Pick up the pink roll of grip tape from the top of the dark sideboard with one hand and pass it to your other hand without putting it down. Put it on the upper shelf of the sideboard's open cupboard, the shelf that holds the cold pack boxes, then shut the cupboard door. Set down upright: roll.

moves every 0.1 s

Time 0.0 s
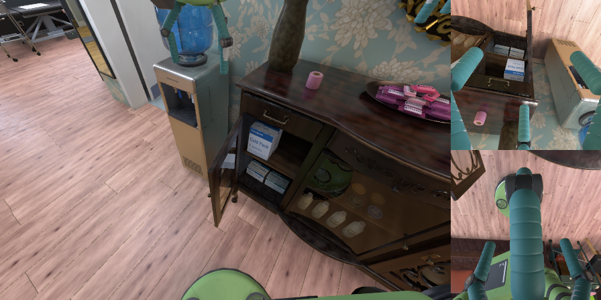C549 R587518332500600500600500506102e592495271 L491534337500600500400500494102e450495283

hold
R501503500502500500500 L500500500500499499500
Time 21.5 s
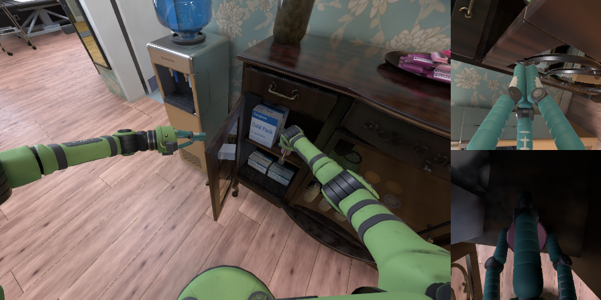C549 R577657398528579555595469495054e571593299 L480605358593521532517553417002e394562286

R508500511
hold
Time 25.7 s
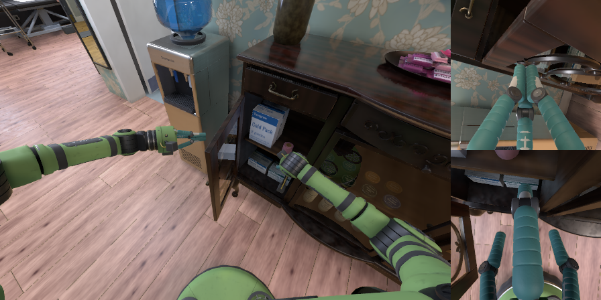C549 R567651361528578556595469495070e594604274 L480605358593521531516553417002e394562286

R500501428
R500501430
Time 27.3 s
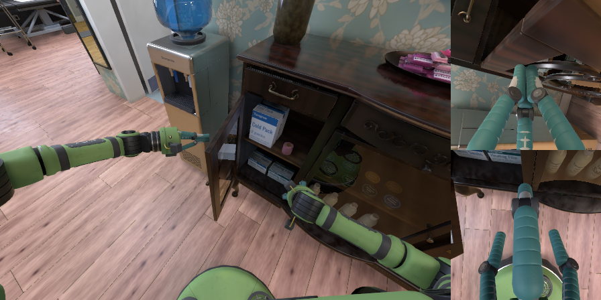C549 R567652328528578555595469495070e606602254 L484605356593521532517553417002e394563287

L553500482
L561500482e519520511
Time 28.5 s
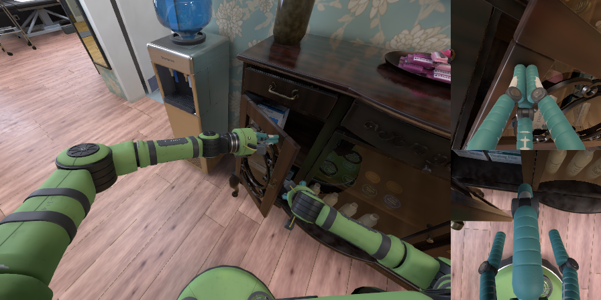C549 R567652328528578555595469495070e606602254 L543605356593521531516552416002e432573303

L550500531
L541500530
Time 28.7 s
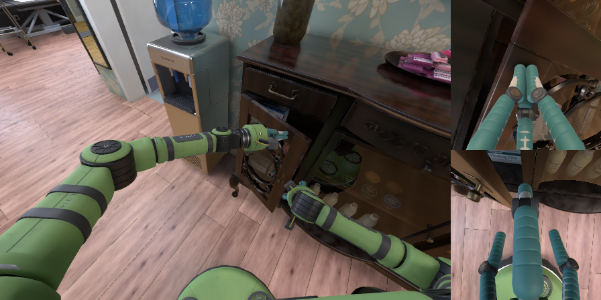C549 R567652328528578555595469495070e606602254 L551604360593521531516552416002e442573305

L534500528
L526500524
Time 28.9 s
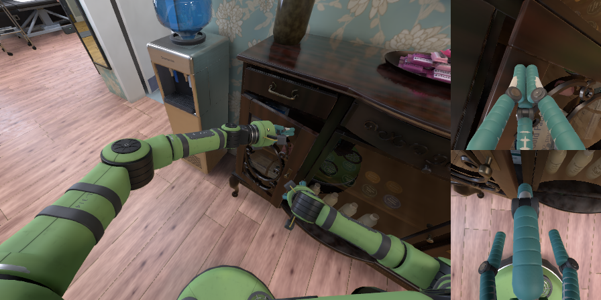C549 R567652328528578555595469495070e606602254 L557605364593521531516552416002e452572305

L519499520
L513499514
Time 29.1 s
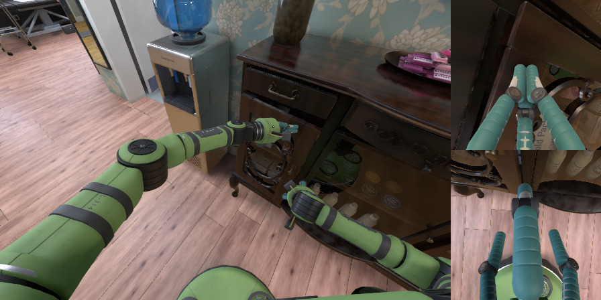C549 R567652328528578555595469495070e606602254 L561604368593521531516552416002e459572304

L506499508500499500510
L497500496500500500505e491496502
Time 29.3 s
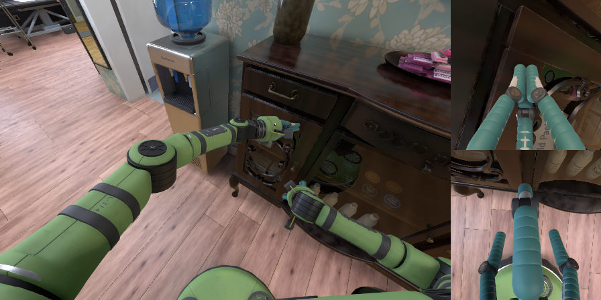C549 R567652328528578555595469495070e606602254 L562604369593521531516553416002e463572303

Re501498503 L487500483500500500526
L475501470
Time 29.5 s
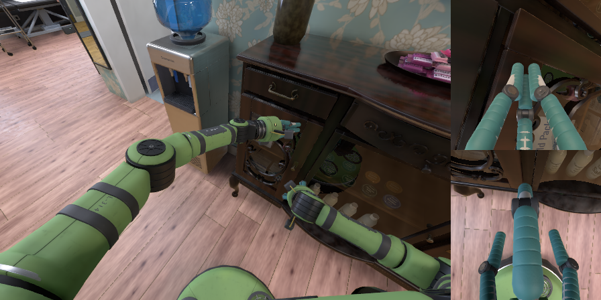C549 R567652328528578555595469495070e606601254 L561604368593521531516553417008e460571304

L467500459500500500540
L463499454500500500534
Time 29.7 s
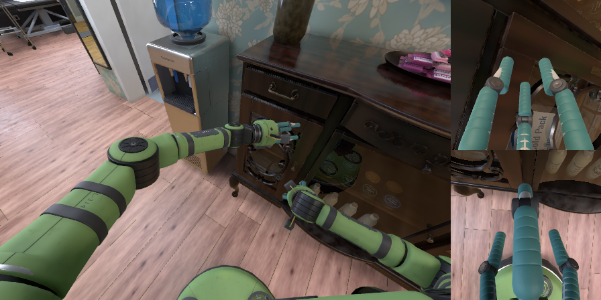C549 R567652328528578555595469495070e606601254 L557605363592521532517552416047e450572305

L465498453500500500525
L471498461
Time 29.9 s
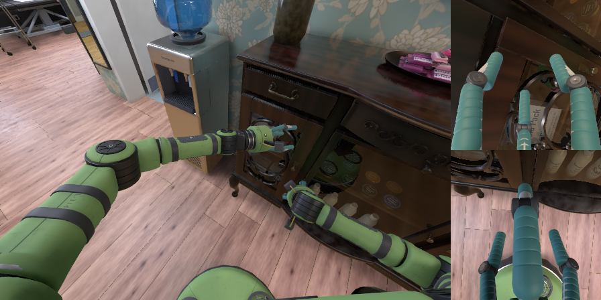C549 R567652328528578555595469495070e607601255 L551604356592521532517552417070e440574304

L479499470
L487500482
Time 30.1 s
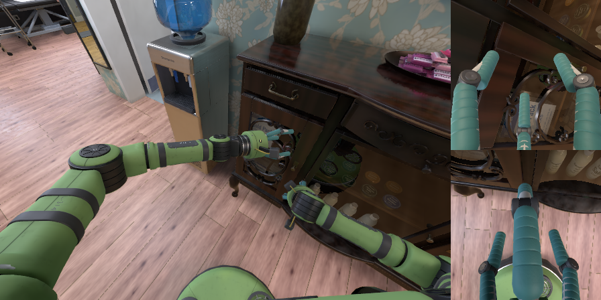C549 R567651328528578555595469495070e607601255 L547604351592521532517553417072e433575303

hold
L498500497
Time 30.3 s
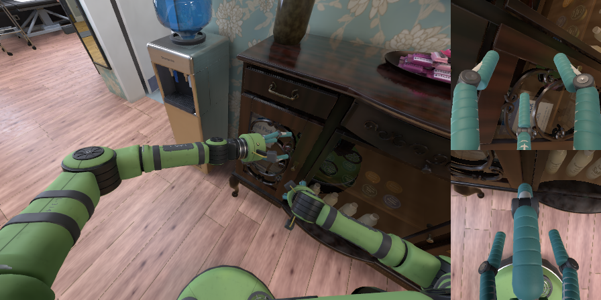C549 R567651328528578555595469495070e607601255 L546604349592521532517552417072e431576302

hold
hold
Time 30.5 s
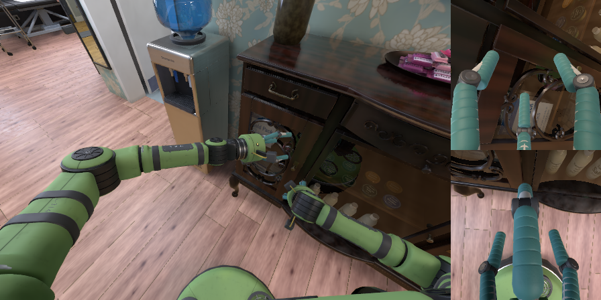C549 R567652328528578555595469495070e607601255 L546604348592521532517552417072e430576302

hold
hold
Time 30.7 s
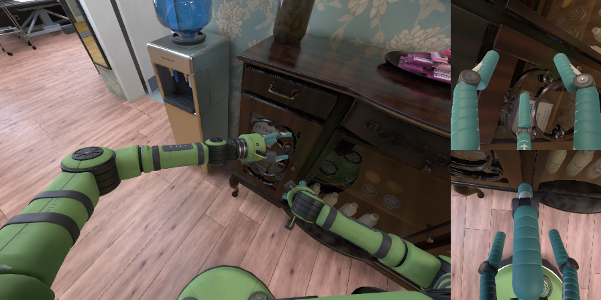C549 R567651328528578555595469495070e607601255 L545604348592521532517552416072e431576302

hold
hold
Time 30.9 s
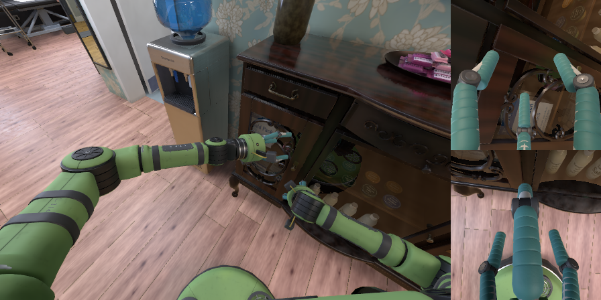C549 R567651328528578555595469495070e607601255 L545604348592521532517552416072e431576302

hold
hold
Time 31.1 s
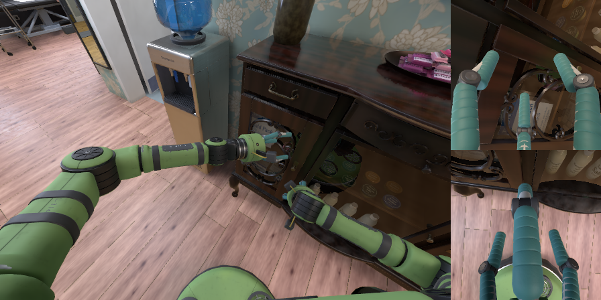C549 R567652328528578555595469495070e607601255 L545604348592521532517552416072e431576302

done
